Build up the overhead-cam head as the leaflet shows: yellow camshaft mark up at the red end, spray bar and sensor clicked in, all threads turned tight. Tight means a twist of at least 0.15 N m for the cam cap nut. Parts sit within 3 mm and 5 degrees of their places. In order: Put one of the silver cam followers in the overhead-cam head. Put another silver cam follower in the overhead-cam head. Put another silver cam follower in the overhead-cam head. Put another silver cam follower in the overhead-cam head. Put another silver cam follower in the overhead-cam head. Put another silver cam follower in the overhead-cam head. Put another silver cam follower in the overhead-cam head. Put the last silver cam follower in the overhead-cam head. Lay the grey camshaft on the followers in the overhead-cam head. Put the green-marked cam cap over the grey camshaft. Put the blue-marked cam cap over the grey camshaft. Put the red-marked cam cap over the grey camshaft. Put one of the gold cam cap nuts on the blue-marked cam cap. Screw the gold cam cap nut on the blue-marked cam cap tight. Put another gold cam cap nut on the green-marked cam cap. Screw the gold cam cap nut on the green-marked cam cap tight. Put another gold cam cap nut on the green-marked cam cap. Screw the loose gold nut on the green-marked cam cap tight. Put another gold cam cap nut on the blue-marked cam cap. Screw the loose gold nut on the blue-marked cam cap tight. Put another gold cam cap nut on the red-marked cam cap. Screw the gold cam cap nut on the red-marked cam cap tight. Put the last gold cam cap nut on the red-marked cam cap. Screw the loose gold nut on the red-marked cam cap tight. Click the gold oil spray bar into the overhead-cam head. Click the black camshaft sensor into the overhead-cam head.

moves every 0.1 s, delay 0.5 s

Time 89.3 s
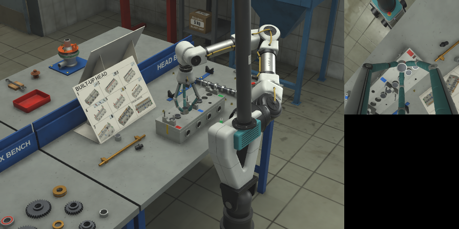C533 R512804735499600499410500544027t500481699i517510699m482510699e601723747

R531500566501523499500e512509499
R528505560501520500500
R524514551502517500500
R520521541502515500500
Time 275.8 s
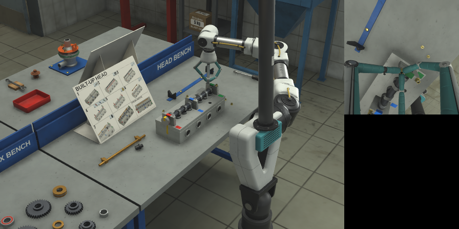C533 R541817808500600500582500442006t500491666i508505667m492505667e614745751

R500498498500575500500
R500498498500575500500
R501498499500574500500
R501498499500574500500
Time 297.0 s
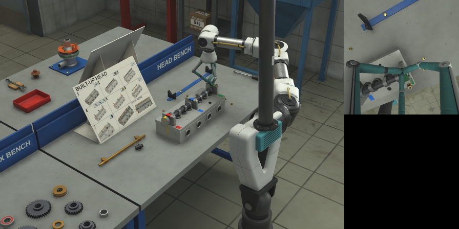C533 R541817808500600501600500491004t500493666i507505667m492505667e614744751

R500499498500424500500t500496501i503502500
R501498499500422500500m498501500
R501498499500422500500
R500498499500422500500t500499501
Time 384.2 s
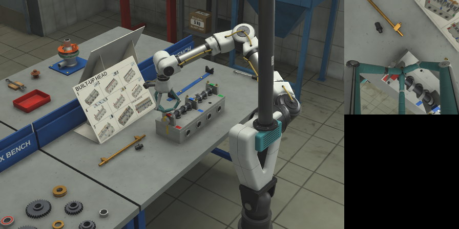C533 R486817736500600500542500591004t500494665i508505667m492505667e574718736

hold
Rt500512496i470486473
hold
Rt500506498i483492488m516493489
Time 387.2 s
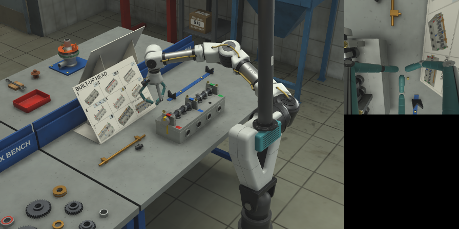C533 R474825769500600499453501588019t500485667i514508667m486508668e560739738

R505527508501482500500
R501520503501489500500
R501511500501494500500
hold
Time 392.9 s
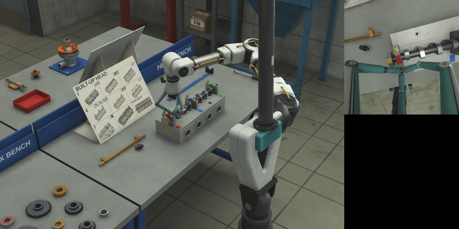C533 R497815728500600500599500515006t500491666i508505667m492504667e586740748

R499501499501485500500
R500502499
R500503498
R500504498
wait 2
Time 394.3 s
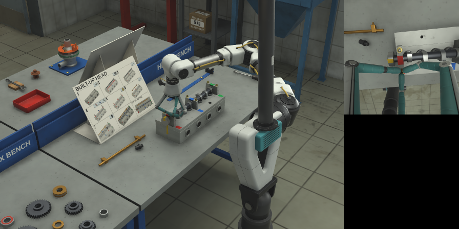C533 R496817728500600500596500529006t500491666i508505667m492504667e586742748

R500498499500574500500e501491499
R500498499500574500500
R500498499500574500500e501492498
R500498498500575500500
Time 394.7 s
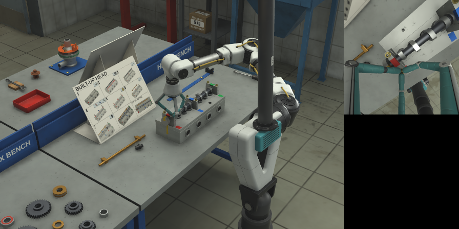C533 R496817728501600500593500463005t500492666i508505667m492505667e586740748

R500498498501575500500
R500498498501574500500e499490497
R500498499500574500500
R500498499500574500500e501489497
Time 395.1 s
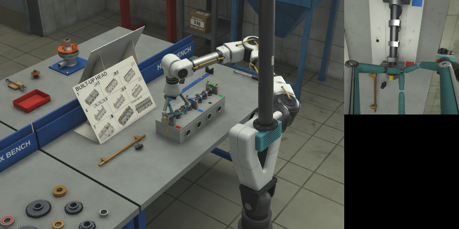C533 R496817728501600500536499407005t500492666i508505667m492505667e586737747

R500498499500575500500
R500498498500575500500e499488496
R500498498500574500500t500507496i489495493
R500498499500574500500e500486495
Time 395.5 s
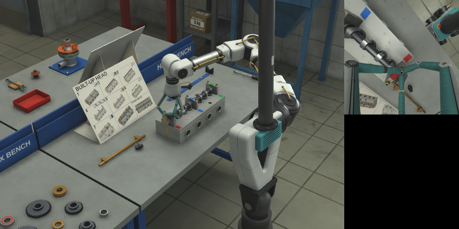C533 R496817728501600500455500411005t500491666i508505667m492504667e586734747

R500498499500574500500
R500498499500574500500
R500498498500574500500e499488495
R500498498500575500500
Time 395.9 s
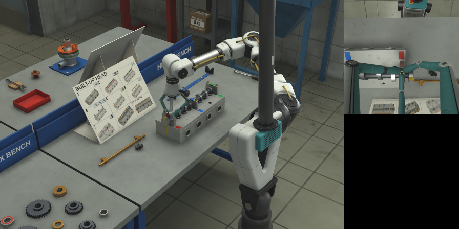C533 R496817728500600499404500473005t500491666i508505667m492504667e586731746

R500498498500575500500e498484493
R500497499500575500500
R500498499500574500500
R500498499500574500500e496485492
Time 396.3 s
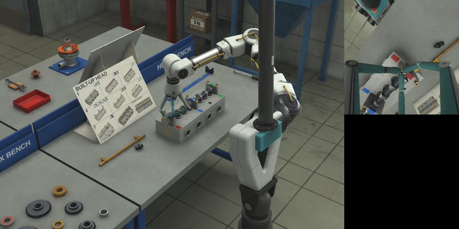C533 R496817728499600499415500552005t500491666i508505667m492504667e586726744

R500498499500574500500
R500498499500571500500
R500498499500555500500e496487492
R500497499500536500500t500505497i492496495m508496495
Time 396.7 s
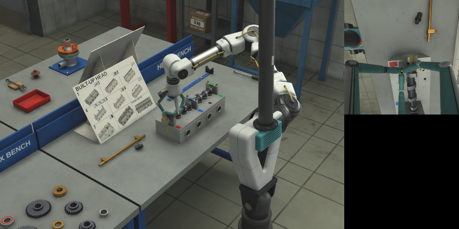C533 R496817728499600500481500598005t500491666i508505667m492504667e585721742

Rt500502499i497499499m503498499
R500497499500503500500t500499500i501500500m499500500
R500497499500477500500t500499500i501501500m499500500
R500497499500452500500t500498499i502501499m499501499
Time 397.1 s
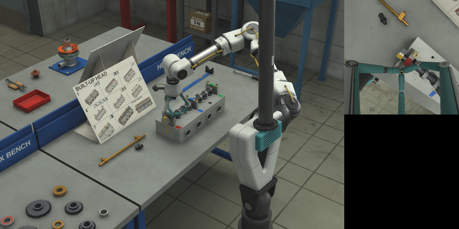C533 R496817728500600500558500582005t500491666i508505667m492504667e584716739

R501498498500434500500t500498499i502501499m499501499e506518511
R501499499500426500500t500497500i502501500m498502499
R500499498500424500500t500499500m498501500e504519510
R500500498500423500500t500499501i501501501
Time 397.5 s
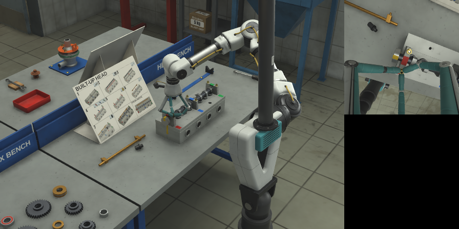C533 R496817728500600500573500569008t500490667i509505667m491505668e583714737

R500499499500423500500t500499501e503517508
R500499499500422500500m499501500
R500499499500422500500i501500500e502514506
R500499499500422500500
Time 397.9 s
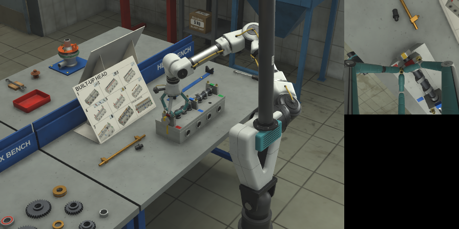C533 R496817728499600500511500599013t500487666i511506667m489506667e585718740

R500499498500422500500
R500499498500422500500e501516506
R500499498500423500500
R500498499501423500500e500512504
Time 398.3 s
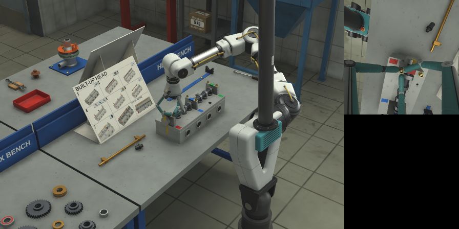C533 R496817728499600499432500573015t500486667i512507667m488507667e586724743

R500499498500423500500
R500499499500422500500e500510503
R500499499500422500500
R500499499501422500500
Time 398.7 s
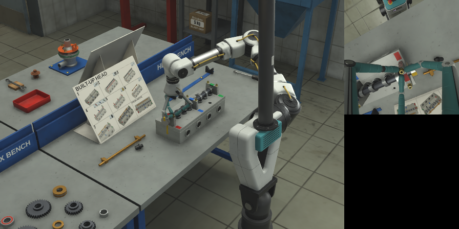C533 R496817728500600499400500506016t500486667i512507667m487507667e586729745

R500498498501422500500e501511503
R500499498500422500500
R500498498500422500500e502508503
R500499498500422500500
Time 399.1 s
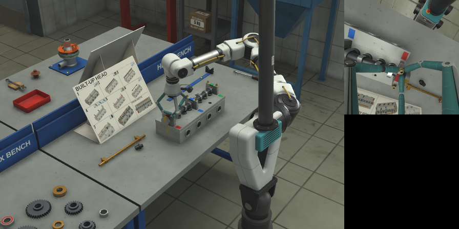C533 R496817728501600499438500421016t500486667i512507667m487507667e586733746

R500499498500422500500
R500499498500426500500t500502500i498499500m502499500e503509503
R500499499500446500500t500504500i496498500m504498500
R500499499500468500500t500504500i496498500
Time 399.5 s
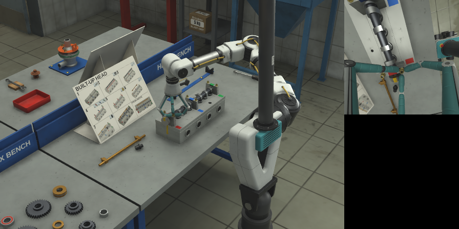C533 R496817728501600500510500400016t500486667i512507667m487507667e586736747

Rt500504500i496498500m504498500
Rt500501500i500499500m504498500
Ri499499499m501500500
Rt500504497i495497496m504498497
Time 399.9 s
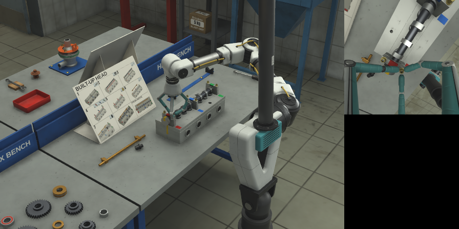C533 R496817728501600500582500443015t500487667i512507667m487507667e586739748

Rt500507496i491495495m507496495
hold
hold
R500499499501524500500t500505497
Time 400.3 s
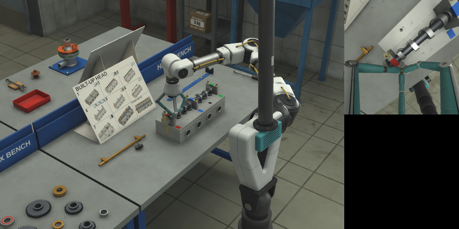C533 R496817728501600500595499467008t500490668i509505668m491505668e586739748

R500499499501548500500e500496499
R500499498500567500500
R500499498500574500500m508495495e501491499
R500499498500576500500t500506497i491495494m509495494
R500499499500577500500i490494494m510494494
R500499499500577500500t500506497i489494493m510494493e501492498
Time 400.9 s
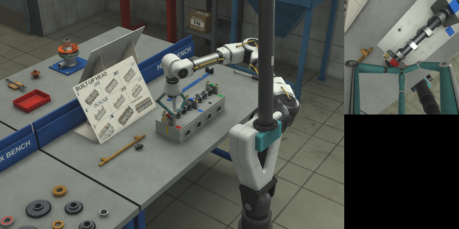C533 R496817728501600500590500457006t500492666i508505667m492505667e586739748

R500499499500577500500t500506497m510494494
R500499499500577500500e500489497
R500499499500577500500
R500499499500577500500e499490497
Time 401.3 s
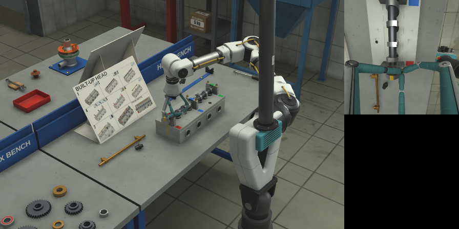C533 R496817728501600500531500405004t500493664i508505667m492505667e586737747

R500499499500577500500
R500499499500577500500e499488496
R500499499500577500500
R500499499500578500500e500486495
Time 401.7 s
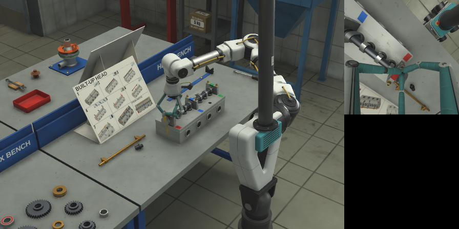C533 R497817728500600499448500415004t500494664i508505667m492505667e586734747

R500499499500578500500
R500499499500578500500
R500499499500577500500e499488495
R500499499500577500500
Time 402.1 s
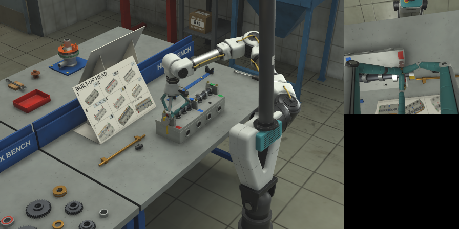C533 R497817728500600500401500483004t500494664i508505667m492505667e586730745

R500500499500577500500e498485493
R500499499500577500500
R500499499500577500500e497484492
R500499499500577500500
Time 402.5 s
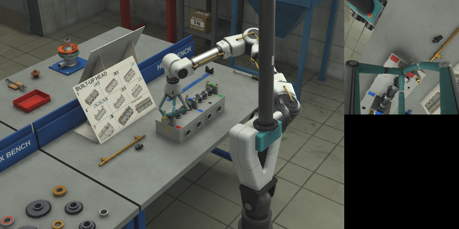C533 R496817728500600500417500556004t500493664i508505667m492504667e586726744

R500499499501574500500e496484491
R500499499501558500500
R500499499500537500500t500505498i492495495m508496495
R500499499500518500500t500501499i497498498m503499498
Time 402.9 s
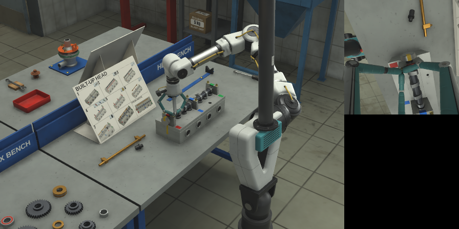C533 R496817728500600500499500600004t500493664i508505667m492504667e585721741

R500499499500503500500t500499500i501500500m499500500
R500500499500477500500t500498500i501501500m499501500e502506504
R500500498500452500500t500498500i502501500m498501500
R500500498500434500500t500497500i502501500m498501500e505517510
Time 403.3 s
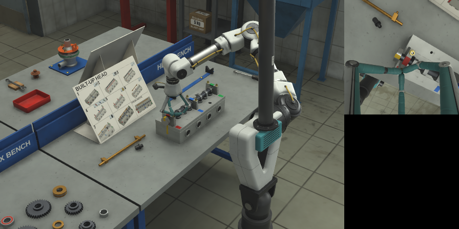C533 R496817728500600501568500574004t500493664i508505667m492504667e583716738

R501499498500426500500t500497500i503501500m498502500
R500499499500424500500i502501500e505517509
R500498499500423500500m499501500
R500499499500422500500t500499502i501501500
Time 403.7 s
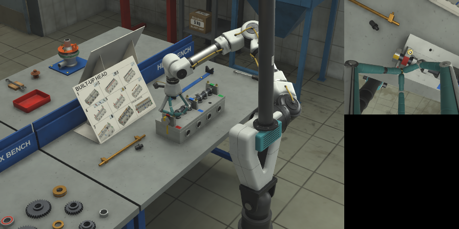C533 R496817728500600500570500571006t500493664i509505667m491505667e583715738

R500499499500422500500t500498502e504517508
R500499499500422500500t500498502
R500498499500423500500t500498501e503514506
R500499498500423500500t500499501
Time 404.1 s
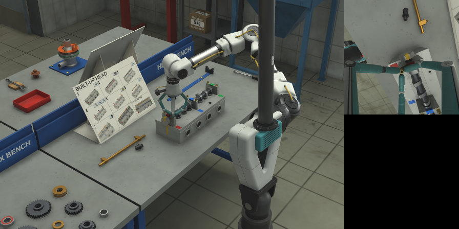C533 R497817728500600500490500600013t500489664i512507667m488507667e585720741

R500499498500422500500t500499501e502513505
R500499498500422500500
R500499499500422500500
R500499498500422500500e500513504
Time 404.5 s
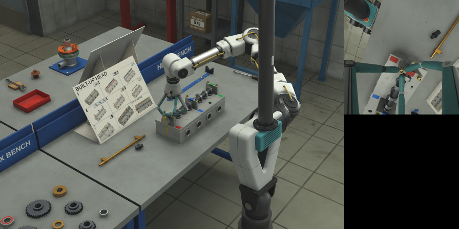C533 R496817728500600499424500565015t500487666i512507667m488507667e586725744

R500499499500422500500
R500499498501422500500e499511503
R500499498501423500500
R500499498500423500500e499510503
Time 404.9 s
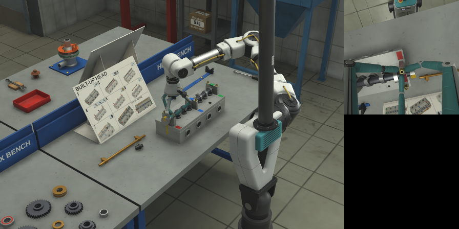C533 R497817728500600499403500474016t500486668i513507668m488507667e586730745

R500499499500423500500
R500498499500422500500e502509503
R500499498500422500500
R500499498500422500500e500509502
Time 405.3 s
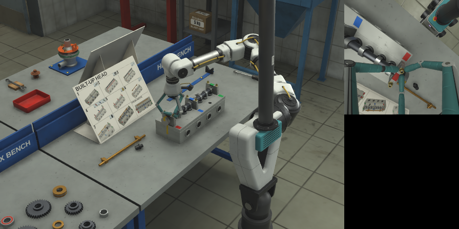C533 R496817728500600499457500410016t500486668i513507668m488507667e586734746

R500499498500426500500t500503500i498499500m502499500
R500499499500445500500t500505500i496497500m504498500
R500499499500468500500t500505500
Rt500505500i496497500m504498500
